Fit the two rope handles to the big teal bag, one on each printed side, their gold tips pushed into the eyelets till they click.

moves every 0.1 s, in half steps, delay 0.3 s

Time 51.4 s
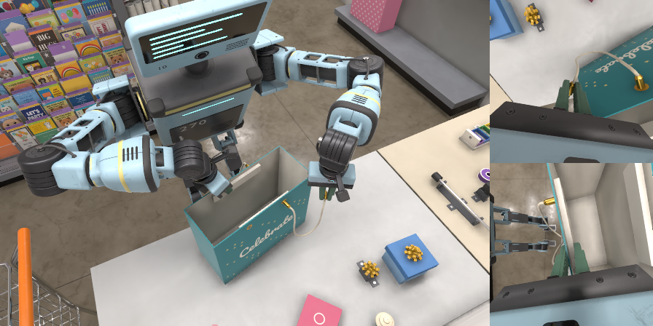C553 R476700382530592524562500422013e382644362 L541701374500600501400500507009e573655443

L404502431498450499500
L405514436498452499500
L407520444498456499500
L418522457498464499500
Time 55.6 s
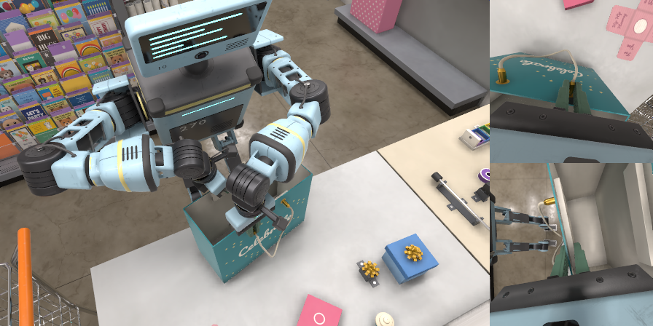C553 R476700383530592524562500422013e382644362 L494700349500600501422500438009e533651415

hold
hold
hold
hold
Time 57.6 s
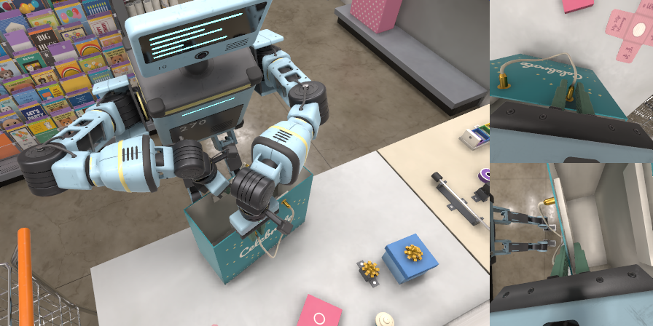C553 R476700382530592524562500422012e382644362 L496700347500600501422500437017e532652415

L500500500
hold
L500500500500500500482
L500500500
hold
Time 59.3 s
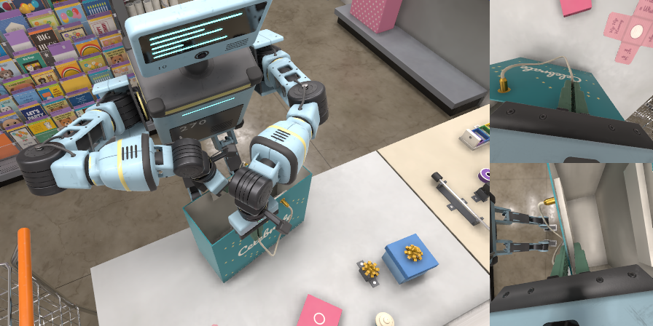C553 R475700384530592524562500421013e382644362 L496700347502600499421501438003e531652415

L493500505
L498500499504500505500
L505500496
L507500495503498502500
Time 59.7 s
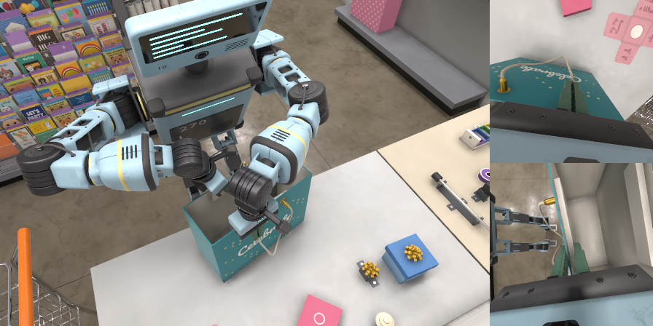C553 R475700384530592524562500421013e382644362 L496700347502600499421500438003e532652415

L505500496502498501500
L504500498
hold
hold
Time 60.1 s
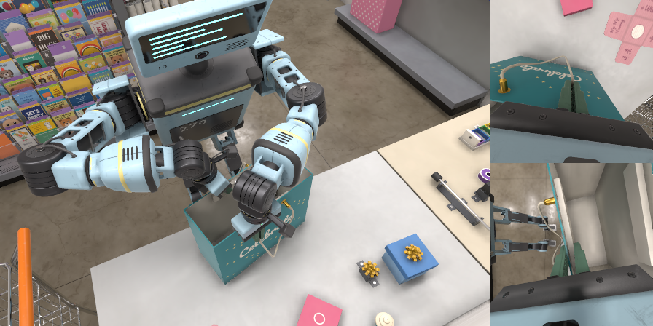C553 R476700382530592524562500422013e382644362 L497700346500600501422500438003e530653414

hold
L501500498
hold
R499500502500500500532 L501500498500500500525
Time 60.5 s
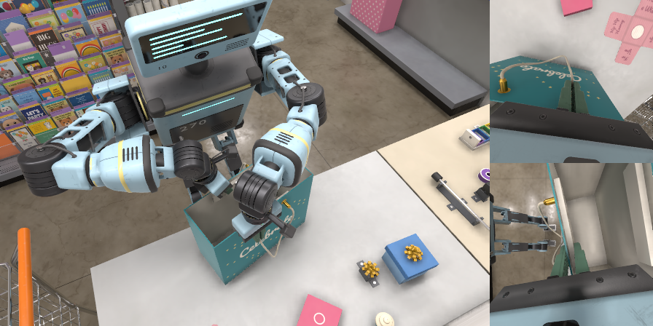C553 R476700382530592524562500422012e382644362 L497700346500600501422500438003e530653414

hold
hold
hold
hold
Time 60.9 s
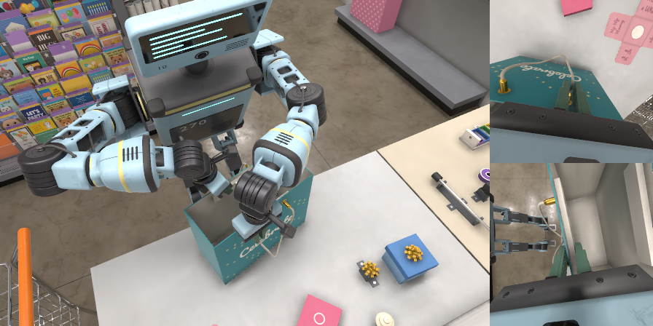C553 R476700383530592524563500422023e382644362 L497700345499600501422500437016e530653414

hold
R501494498 L503496499
R500468500 L511476493
R498442499 L521454487
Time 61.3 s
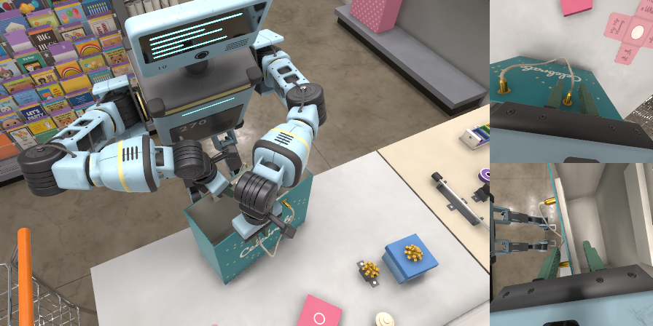C553 R476700383530592524562500422044e382644362 L497700345500600501422500438028e530653414

R490436494 L536448498
R478444483e477482512 L550456517
R457466466e456494512 L565474544
R438486451 L573488565
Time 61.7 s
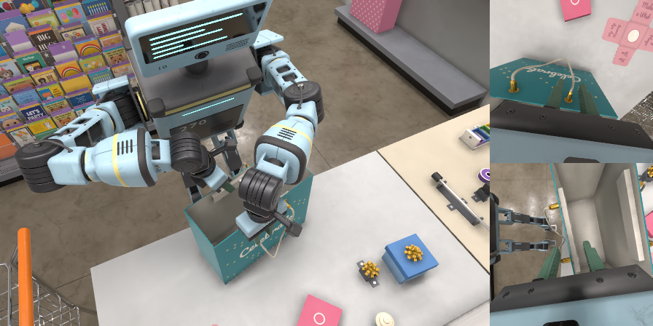C553 R476691382530592524562499422044e382642363 L500694344499600501422500438028e528651414

R428490445 L581486572
R426486444 L585478572
R437488452 L582474570e581482568
R454494464 L577474567
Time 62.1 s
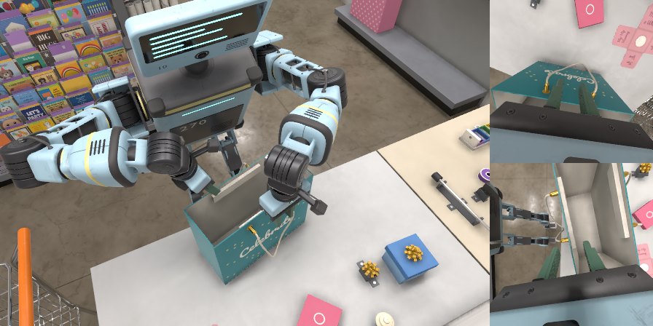C553 R465685373531592524562499422044e373641365 L515688355500600500422500438028e544647421

R474498481 L561486551
L543498534
L522502517
hold
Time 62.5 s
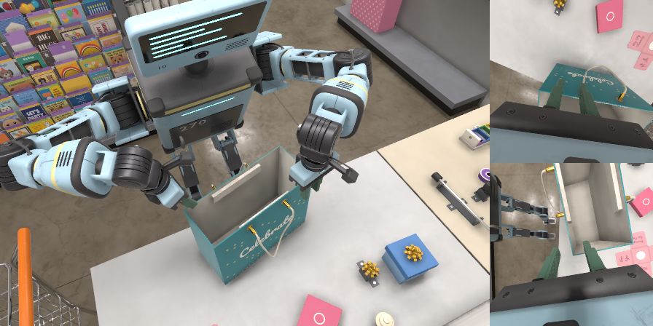C553 R453682364531592524562499422044e362646367 L532683369500600500422500438028e562643436

hold
hold
hold
hold
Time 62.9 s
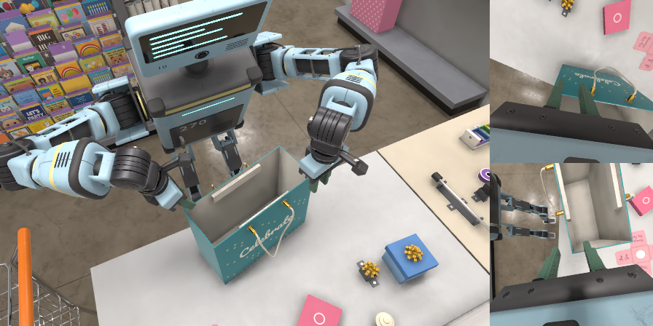C553 R453682364530592524562500422044e362646367 L536683373500600500422500438028e567644441

hold
hold
hold
hold
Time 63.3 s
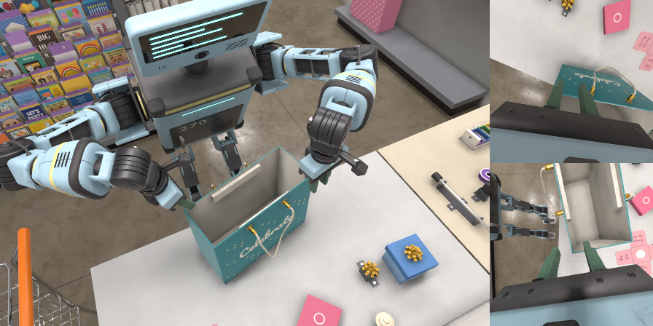C553 R453682364530592524562500422044e362646367 L536683373500600500422500438028e567644441

hold
hold
hold
hold
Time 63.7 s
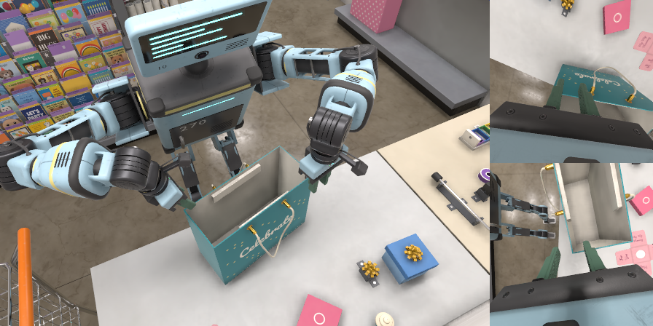C553 R453682364530592524562500422044e362646367 L536683373500600500422500438028e567644441

done
